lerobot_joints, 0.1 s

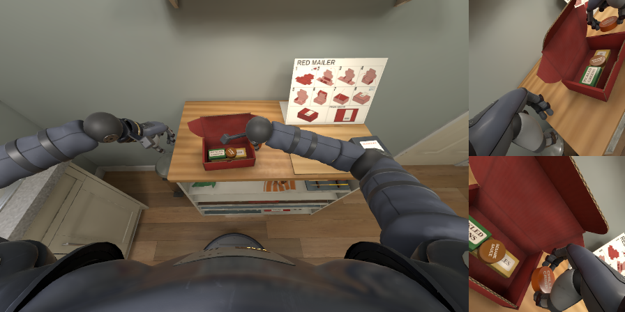R joints 56 28 -73 112 22 -97 60, 515 -88 986, 3 -24 -97, 99 10 0, 44, tips 16 18 124, 23 77 125, 6 76 126, -10 42 56, -22 42 51. L joints 59 74 -71 125 58 -53 33, 471 255 1022, 0 0 -100, -91 42 0, 26, tips 15 -26 125, 24 -67 125, 6 -68 125, -10 -40 66, -22 -39 60. Torso joints 798. Base. Head 0 57. Camera 120 0 1495, 54 0 -84, 0 -100 0
{"right_j1.pos": 55.7, "right_j2.pos": 27.8, "right_j3.pos": -73.1, "right_j4.pos": 112.0, "right_j5.pos": 22.2, "right_j6.pos": -97.2, "right_j7.pos": 60.3, "right_grip.pos": 46, "right_thumb_x.pos": 15.6, "right_thumb_y.pos": 17.5, "right_thumb_z.pos": 124.4, "right_index_x.pos": 23.5, "right_index_y.pos": 76.8, "right_index_z.pos": 125.1, "right_middle_x.pos": 6.1, "right_middle_y.pos": 76.3, "right_middle_z.pos": 125.8, "right_ring_x.pos": -10.1, "right_ring_y.pos": 42.3, "right_ring_z.pos": 55.8, "right_little_x.pos": -22.0, "right_little_y.pos": 42.0, "right_little_z.pos": 50.6, "left_j1.pos": 58.6, "left_j2.pos": 73.6, "left_j3.pos": -71.0, "left_j4.pos": 124.7, "left_j5.pos": 57.5, "left_j6.pos": -52.9, "left_j7.pos": 32.6, "left_grip.pos": 27, "left_thumb_x.pos": 15.1, "left_thumb_y.pos": -26.1, "left_thumb_z.pos": 124.7, "left_index_x.pos": 24.1, "left_index_y.pos": -67.0, "left_index_z.pos": 125.4, "left_middle_x.pos": 6.3, "left_middle_y.pos": -67.6, "left_middle_z.pos": 125.5, "left_ring_x.pos": -9.7, "left_ring_y.pos": -40.1, "left_ring_z.pos": 66.2, "left_little_x.pos": -21.6, "left_little_y.pos": -38.8, "left_little_z.pos": 59.8, "t1.pos": 797.6, "forward.pos": 0.0, "left.pos": 0.0, "turn_left.pos": 0.0, "pan.pos": -0.1, "tilt.pos": 57.2}

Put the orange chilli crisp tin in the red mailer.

{"right_j1.pos": 55.6, "right_j2.pos": 21.6, "right_j3.pos": -75.0, "right_j4.pos": 107.9, "right_j5.pos": 20.0, "right_j6.pos": -98.4, "right_j7.pos": 62.2, "right_grip.pos": 30, "right_thumb_x.pos": 15.2, "right_thumb_y.pos": 28.6, "right_thumb_z.pos": 122.7, "right_index_x.pos": 23.2, "right_index_y.pos": 75.2, "right_index_z.pos": 125.4, "right_middle_x.pos": 6.0, "right_middle_y.pos": 66.4, "right_middle_z.pos": 123.4, "right_ring_x.pos": -10.5, "right_ring_y.pos": 41.8, "right_ring_z.pos": 56.5, "right_little_x.pos": -21.6, "right_little_y.pos": 42.1, "right_little_z.pos": 50.5, "left_j1.pos": 58.7, "left_j2.pos": 73.6, "left_j3.pos": -71.0, "left_j4.pos": 124.7, "left_j5.pos": 57.5, "left_j6.pos": -53.0, "left_j7.pos": 32.7, "left_grip.pos": 27, "left_thumb_x.pos": 14.5, "left_thumb_y.pos": -26.5, "left_thumb_z.pos": 125.0, "left_index_x.pos": 24.1, "left_index_y.pos": -67.0, "left_index_z.pos": 125.4, "left_middle_x.pos": 6.3, "left_middle_y.pos": -67.0, "left_middle_z.pos": 125.6, "left_ring_x.pos": -9.7, "left_ring_y.pos": -40.1, "left_ring_z.pos": 66.4, "left_little_x.pos": -21.4, "left_little_y.pos": -38.7, "left_little_z.pos": 59.7, "t1.pos": 797.1, "forward.pos": -0.1, "left.pos": 0.0, "turn_left.pos": 0.0, "pan.pos": -0.1, "tilt.pos": 57.1}
